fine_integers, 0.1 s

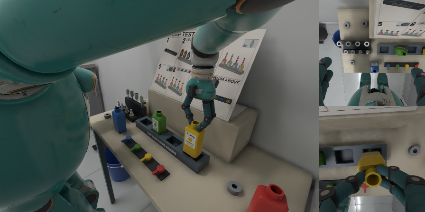R 396 -323 172, 0 0 -100, 4 -100 0, 17, tips 0 -18 145, 12 15 147, -12 18 146. L 437 47 419, 0 0 -100, 0 -100 0, 126, tips 0 75 145, 12 -74 147, -12 -74 147. Base. Camera 57 -564 427, 55 71 -44, 79 -62 0
39561,-32252,17161,31388,690,-69,1716,0,-1777,14510,1152,1507,14654,-1152,1791,14644,43704,4652,41871,-31408,2,-33,12610,0,7515,14544,1151,-7408,14654,-1152,-7408,14653,0,0,0

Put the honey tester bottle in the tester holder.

39952,-32241,16961,31305,278,-202,259,0,-456,14047,1152,599,14321,-1151,716,14267,43714,4650,41859,-31410,1,-28,12610,0,7515,14544,1152,-7407,14653,-1151,-7407,14653,3,-1,0
